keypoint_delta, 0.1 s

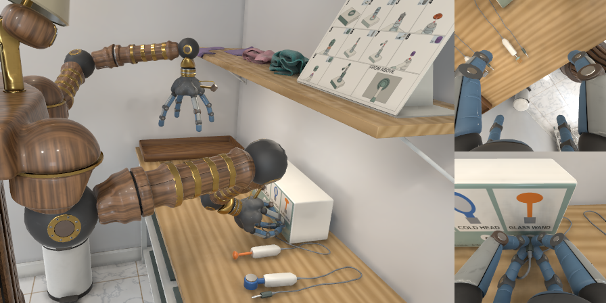R 223 707 1213, 86 46 24, -12 63 -77, 11, tips 0 -16 176, 15 1 177, 0 14 177, -15 0 177. L -141 411 1499, 0 100 0, 49 0 -87, 195, tips 0 110 179, 110 0 179, 0 -110 179, -110 0 179. Base. Camera 1559, 2 34 94, 100 -5 0

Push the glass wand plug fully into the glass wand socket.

R507501502498506492500493508t500522485i463499471m500462470r538501470 L501500500499501501499501501
